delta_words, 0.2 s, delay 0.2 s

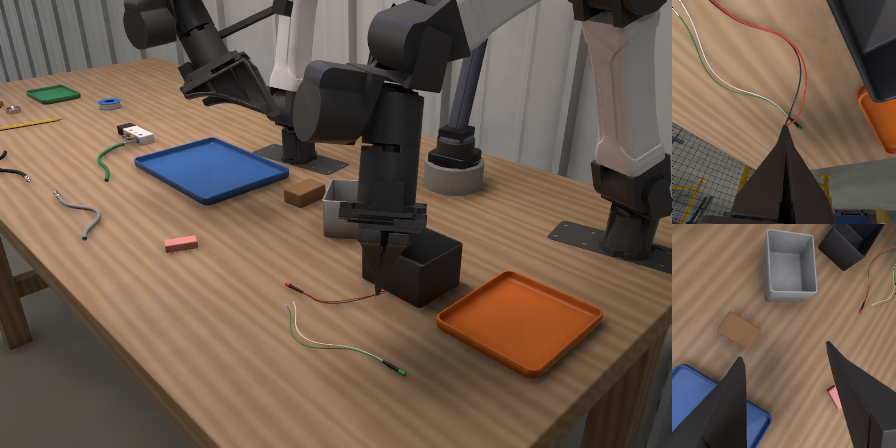R -104 250 874, 45 83 -34, -4 -36 -93, 75. L 39 348 538, -9 93 -36, 99 6 -9, 0. Camera 415, -1 46 89, 100 2 0

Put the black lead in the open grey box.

L left 3 up 11 tipnear 5 cw 4 tipright 1
